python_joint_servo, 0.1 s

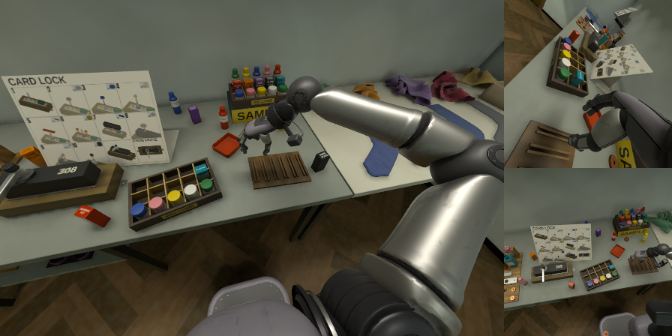R joints 124 60 69 109 -59 -58 -22, 464 -103 132, 1 1 -100, 42 91 1, 45, tips 13 10 105, 20 68 105, 5 68 105, -8 34 55. Torso joints 626. Base. Head -13 52. Camera 124 -18 492, 61 -13 -78, -22 -98 0
arm.servo_j([2.171, 1.047, 1.200, 1.901, -1.024, -1.007, -0.386])
arm.gripper.move(0.045)
arm.move_thumb(0.013, 0.010, 0.105)
arm.move_index(0.020, 0.068, 0.105)
arm.move_middle(0.005, 0.068, 0.105)
arm.move_ring(-0.008, 0.034, 0.055)
torso.move(0.626)
base.move(0.000, 0.000, 0.000)
head.move(-0.220, 0.901)

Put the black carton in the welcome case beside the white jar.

arm.servo_j([2.228, 1.209, 1.168, 1.964, -1.162, -1.053, -0.207])
arm.move_ring(-0.009, 0.033, 0.056)
torso.move(0.627)
